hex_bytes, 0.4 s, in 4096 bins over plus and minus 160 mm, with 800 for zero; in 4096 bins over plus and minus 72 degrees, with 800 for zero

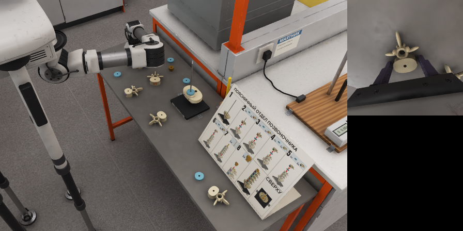R -181 1155 1370, 0 100 0, 98 0 -20, 69. Base. Camera 1171, 0 75 66, 100 -1 0

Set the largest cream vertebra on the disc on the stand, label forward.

8007FF8038008008006D4800800800
